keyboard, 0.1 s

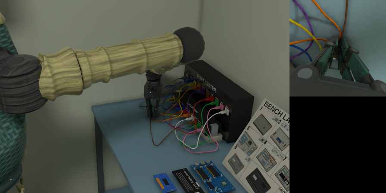R 50 840 1501, -1 100 0, -98 -1 22, 12. Base. Camera 862, 1 45 89, 100 -2 0

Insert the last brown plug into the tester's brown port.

> a1 r8 s2 x12
